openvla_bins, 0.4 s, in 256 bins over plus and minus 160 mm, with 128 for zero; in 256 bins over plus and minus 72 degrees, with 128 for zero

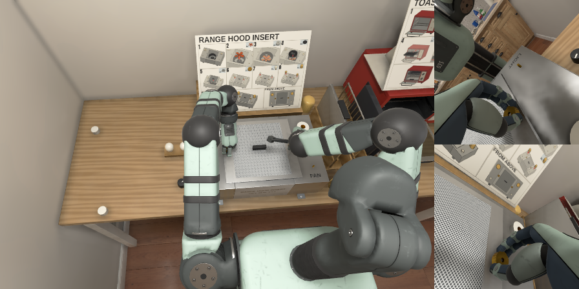R 275 -2 956, -2 49 87, 46 -77 44, 17, tips 12 23 104, 19 51 105, 5 54 105, -8 35 47. L 30 14 943, -1 49 87, -13 -86 49, 14, tips 17 -29 104, 20 -53 105, 5 -58 104, -9 -36 47. Base. Camera 975, 1 -49 -87

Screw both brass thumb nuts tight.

129 129 128 128 134 139 7 128 128 128 128 128 128 128 128 128 128 128 128 129 128 128 128 135 139 0 127 128 128 128 128 128 128 128 128 128 128 128 128 128 128
